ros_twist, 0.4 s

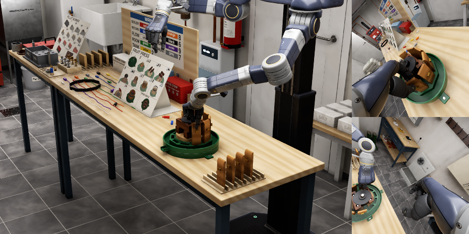R 500 -212 433, 0 0 -100, 86 50 0, 28, tips 15 17 125, 15 77 125, 6 44 74, -10 40 66, -21 39 60. L 452 -5 139, -2 -5 -100, 32 95 -5, 7, tips 14 -35 124, 23 -57 125, 6 -57 126, -10 -43 56, -22 -42 51. Base. Camera 1618 1647 979, -50 -78 -37, -84 54 -1

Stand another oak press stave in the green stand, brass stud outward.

right_twist: {linear: {x: 0.000, y: 0.000, z: 0.000}, angular: {x: 0.00, y: 0.00, z: 0.00}}
right_gripper: {position: 0.028}
right_thumb: {thumb_x: 0.000, thumb_y: 0.000, thumb_z: 0.000}
right_index: {index_x: 0.000, index_y: 0.000, index_z: 0.000}
right_middle: {middle_x: 0.000, middle_y: 0.000, middle_z: 0.000}
right_ring: {ring_x: 0.000, ring_y: 0.000, ring_z: 0.000}
right_little: {little_x: 0.000, little_y: 0.000, little_z: 0.000}
left_twist: {linear: {x: -0.001, y: 0.002, z: -0.006}, angular: {x: 0.00, y: -0.03, z: 0.00}}
left_gripper: {position: 0.011}
left_thumb: {thumb_x: -0.009, thumb_y: 0.057, thumb_z: 0.019}
left_index: {index_x: 0.004, index_y: -0.028, index_z: 0.008}
left_middle: {middle_x: 0.000, middle_y: -0.032, middle_z: 0.011}
left_ring: {ring_x: 0.000, ring_y: 0.000, ring_z: 0.000}
left_little: {little_x: 0.000, little_y: 0.000, little_z: 0.000}
cmd_vel: {linear: {x: 0.000, y: 0.000}, angular: {z: 0.000}}
